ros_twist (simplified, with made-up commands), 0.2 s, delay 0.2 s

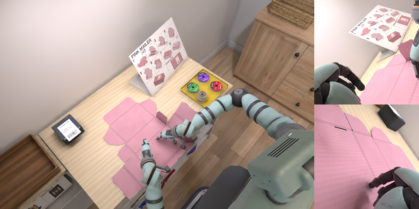R 491 -39 10, 0 0 -100, 88 48 0, 63, tips 13 -12 102, 13 90 103, 5 37 63. L 498 97 118, 35 -20 -91, -78 47 -41, 30, tips 12 -10 92, 13 -69 94, 6 -36 63. Base. Camera 179 330 1131, 39 -38 -84, -72 -69 -2

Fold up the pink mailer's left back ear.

right_twist: {linear: {x: 0.001, y: 0.002, z: -0.001}, angular: {x: 0.00, y: 0.00, z: 0.00}}
right_gripper: {position: 0.048}
right_thumb: {thumb_x: 0.000, thumb_y: 0.000, thumb_z: 0.000}
right_index: {index_x: 0.000, index_y: 0.000, index_z: 0.000}
right_middle: {middle_x: 0.000, middle_y: 0.000, middle_z: 0.000}
left_twist: {linear: {x: 0.132, y: 0.121, z: -0.117}, angular: {x: 0.17, y: 0.12, z: -0.66}}
left_gripper: {position: 0.019}
left_thumb: {thumb_x: 0.006, thumb_y: -0.054, thumb_z: -0.003}
left_index: {index_x: 0.009, index_y: 0.064, index_z: -0.017}
left_middle: {middle_x: 0.000, middle_y: 0.000, middle_z: -0.009}
cmd_vel: {linear: {x: 0.000, y: 0.000}, angular: {z: 0.00}}
